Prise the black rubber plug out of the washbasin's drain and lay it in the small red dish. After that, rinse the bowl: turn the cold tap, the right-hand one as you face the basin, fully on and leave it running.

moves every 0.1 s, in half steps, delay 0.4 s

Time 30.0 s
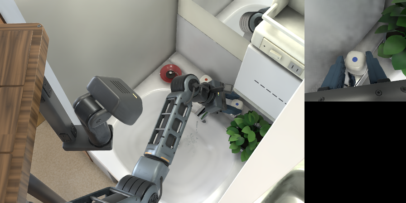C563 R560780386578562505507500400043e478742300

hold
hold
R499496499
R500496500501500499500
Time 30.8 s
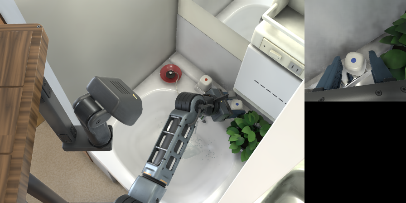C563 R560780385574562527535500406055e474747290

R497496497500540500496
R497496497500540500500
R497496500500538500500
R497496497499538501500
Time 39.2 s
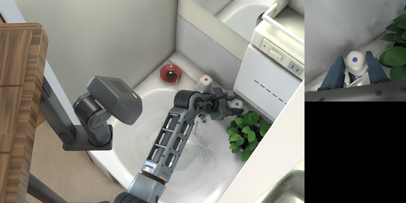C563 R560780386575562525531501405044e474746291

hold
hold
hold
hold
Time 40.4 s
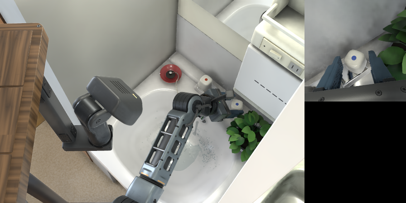C563 R558779385574561527534500406054e472748289

R434454476503504489540
R446462482503504491500
R464474488501504496500
R483486492500502497500
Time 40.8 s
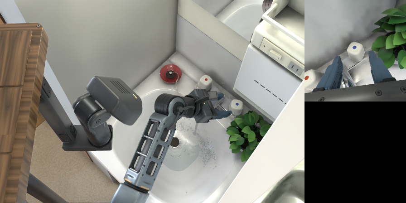C563 R546770381579556527532500405054e462752284

hold
hold
hold
hold
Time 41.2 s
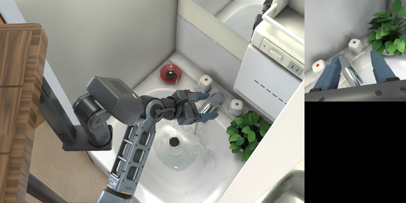C563 R535763377582551526530500405065e453755281

R497496500
hold
hold
hold
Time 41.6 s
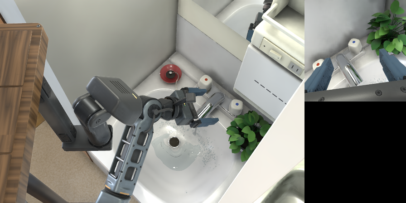C563 R534762377583550526530500405094e452755281

hold
hold
hold
hold
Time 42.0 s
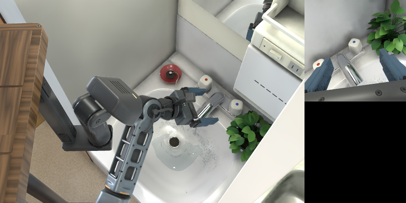C563 R534762377583550526530500405094e453755281

hold
hold
hold
hold
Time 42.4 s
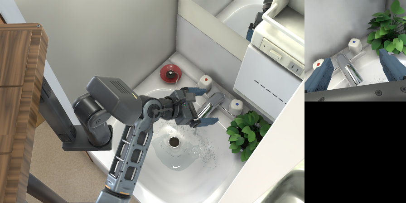C563 R534762377583550526530500405094e453755281

hold
hold
hold
hold
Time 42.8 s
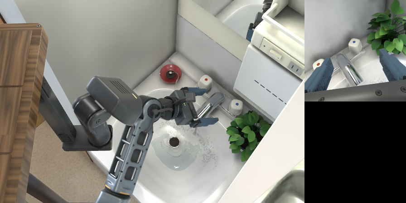C563 R534762377583550526530500405094e453755281

hold
hold
hold
hold
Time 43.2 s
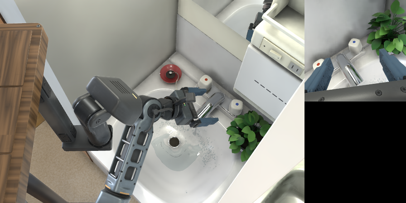C563 R534762377583550526530500405094e453755281

hold
hold
hold
hold
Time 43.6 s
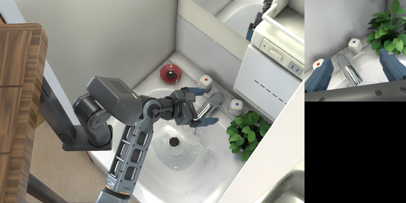C563 R534762377583550526530500405094e453755281

hold
hold
hold
hold
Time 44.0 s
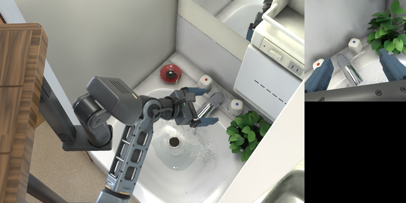C563 R534762377583550526530500405094e453755281

hold
hold
hold
hold
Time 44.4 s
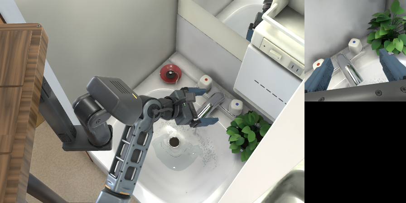C563 R534762377583550526530500405094e453755281

hold
hold
hold
hold
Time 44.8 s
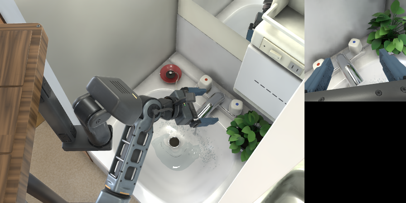C563 R534762377583550526530500405094e453755281

hold
hold
hold
hold
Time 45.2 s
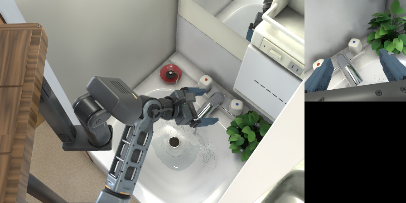C563 R534762377583550526530500405094e453755281

done
